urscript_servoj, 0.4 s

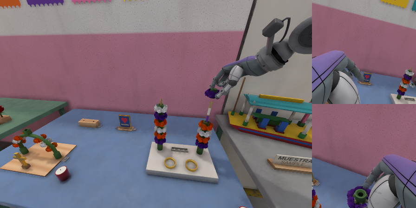R joints 128 69 -61 104 -89 75 -127, 552 -249 321, 8 49 -87, 99 -11 3, 24, tips 15 20 125, 15 73 125, 7 44 64, -10 42 58. L joints 126 125 -61 115 150 -66 10, 313 367 359, 17 -76 -62, -98 -4 -21, 42, tips 15 -8 124, 15 -86 125, 7 -44 74, -10 -41 66. Torso joints 296. Base. Head -6 26. Camera 212 -10 449, 90 -9 -43, -10 -99 0
servoj([2.2384, 1.2044, -1.0561, 1.8161, -1.5511, 1.3011, -2.2152]) # right
rq_move(191) # right
set_thumb([0.015, 0.020, 0.125]) # right
set_index([0.015, 0.073, 0.125]) # right
set_middle([0.007, 0.044, 0.064]) # right
set_ring([-0.010, 0.042, 0.058]) # right
servoj([2.1917, 2.1788, -1.0713, 2.0112, 2.6134, -1.1443, 0.1673]) # left
rq_move(143) # left
set_thumb([0.015, -0.008, 0.124]) # left
set_index([0.015, -0.086, 0.125]) # left
set_middle([0.007, -0.044, 0.074]) # left
set_ring([-0.010, -0.041, 0.066]) # left
set_torso([0.296])
set_base([0.000, 0.000, 0.0000])
set_head([-0.1050, 0.4491])

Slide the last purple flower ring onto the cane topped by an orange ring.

servoj([2.2182, 1.2210, -1.0573, 1.8385, -1.5537, 1.2798, -2.2132]) # right
rq_move(231) # right
set_thumb([0.015, 0.026, 0.124]) # right
set_index([0.016, 0.066, 0.124]) # right
set_ring([-0.010, 0.041, 0.058]) # right
set_middle([0.007, -0.044, 0.073]) # left
set_head([-0.1037, 0.4506])
